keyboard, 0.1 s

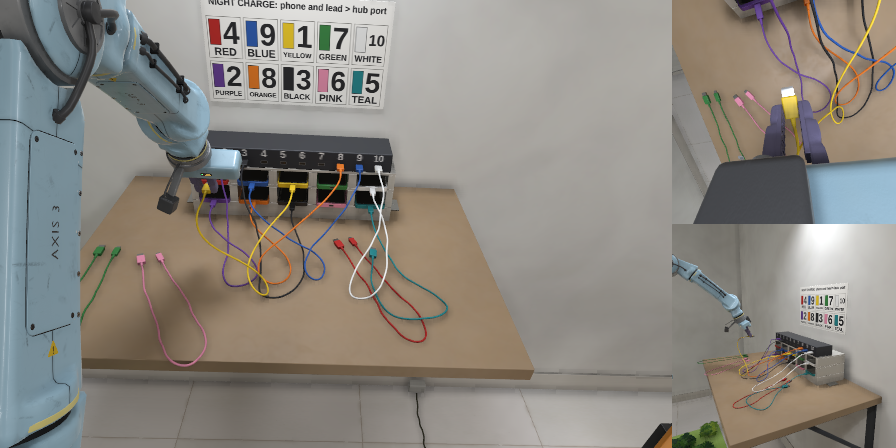R -219 419 720, 0 88 47, 100 0 0, 15. Camera 609, 3 56 83, 100 -5 0

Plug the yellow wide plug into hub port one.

> a9 f2 w20 x14
